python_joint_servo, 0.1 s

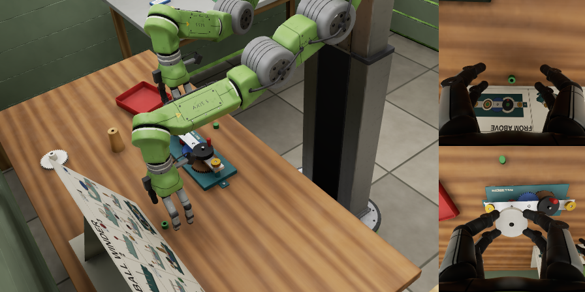R joints -20 -7 56 70 105 165 36, 473 -53 1005, 1 0 -100, 1 100 0, 37, tips 19 -27 146, 18 26 146, -18 27 146, -18 -28 146. L joints -3 35 24 30 34 -107 -53, 644 164 901, 0 0 -100, 1 100 0, 93, tips 18 56 147, 18 -53 147, -18 -53 147, -18 52 147. Torso joints 806. Base. Camera 907 908 1780, -37 -65 -67, -82 57 -10
right.servo_j([-0.353, -0.125, 0.978, 1.221, 1.831, 2.877, 0.624])
right.gripper.move(0.037)
right.move_thumb(0.019, -0.027, 0.146)
right.move_index(0.018, 0.026, 0.146)
right.move_middle(-0.018, 0.027, 0.146)
right.move_ring(-0.018, -0.028, 0.146)
left.servo_j([-0.061, 0.611, 0.415, 0.517, 0.597, -1.873, -0.918])
left.gripper.move(0.093)
left.move_thumb(0.018, 0.056, 0.147)
left.move_index(0.018, -0.053, 0.147)
left.move_middle(-0.018, -0.053, 0.147)
left.move_ring(-0.018, 0.052, 0.147)
torso.move(0.806)
base.move(0.000, 0.000, 0.000)

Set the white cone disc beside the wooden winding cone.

right.servo_j([-0.321, -0.189, 1.210, 1.021, 1.908, 2.790, 0.627])
right.gripper.move(0.023)
right.move_thumb(0.018, -0.016, 0.142)
right.move_index(0.018, 0.008, 0.140)
right.move_middle(-0.018, 0.009, 0.141)
right.move_ring(-0.018, -0.009, 0.141)
left.servo_j([-0.061, 0.673, 0.314, 0.530, 0.577, -1.833, -0.937])
left.gripper.move(0.078)
left.move_thumb(0.018, 0.050, 0.147)
left.move_index(0.018, -0.042, 0.147)
left.move_middle(-0.018, -0.042, 0.147)
left.move_ring(-0.018, 0.041, 0.147)
torso.move(0.809)
